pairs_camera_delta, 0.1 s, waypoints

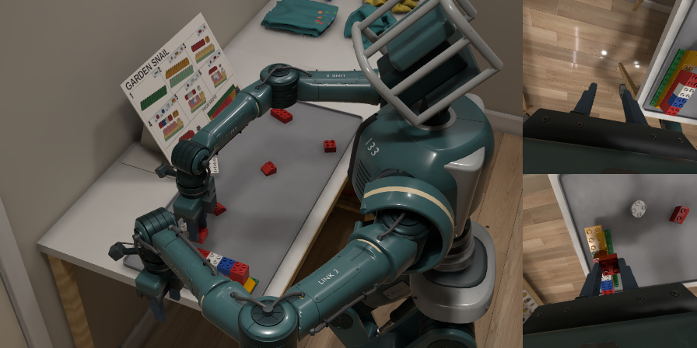R -140 123 1494, 1 75 66, 36 -62 70, 30. L -183 254 1312, 0 76 65, 42 -59 69, 46. Base. Camera 1188, -1 -76 -65

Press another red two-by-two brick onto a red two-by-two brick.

R: position x=+8 y=+26 z=-12 rotation rx=-0.5 ry=+2.7 rz=+2.3 grip=-12 | L: position x=+0 y=+0 z=+0 rotation rx=-0.2 ry=-0.7 rz=-0.3 | base forward=+0 left=+0 turn_left=+0.0
